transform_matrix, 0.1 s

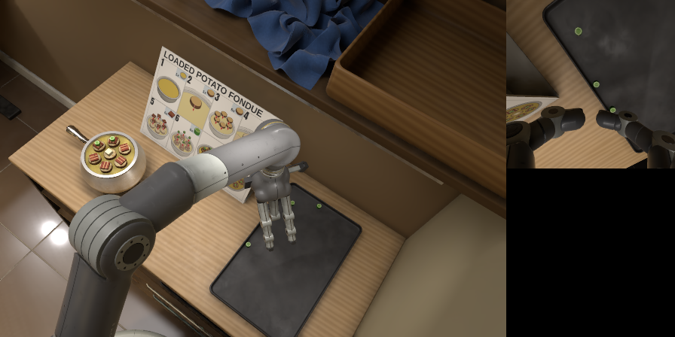R 658 159 924, -2 -5 -100, -33 -94 5, 12, tips 0 -19 158, 30 125 157, 0 17 160, -30 125 157. Base. Camera 285 -141 1923, 36 35 -87, 79 -61 8
matrix: 0.943 -0.331 -0.023 0.658 -0.332 -0.942 -0.050 0.159 -0.005 0.055 -0.998 0.924; gripper: 0.012; thumb: 0.000 -0.019 0.158; index: 0.030 0.125 0.157; middle: 0.000 0.017 0.160; ring: -0.030 0.125 0.157
base: 0.000 0.000 0.000

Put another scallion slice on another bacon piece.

matrix: 0.884 -0.466 -0.030 0.700 -0.467 -0.883 -0.046 0.123 -0.005 0.055 -0.998 0.901; gripper: 0.013; thumb: 0.000 -0.018 0.158
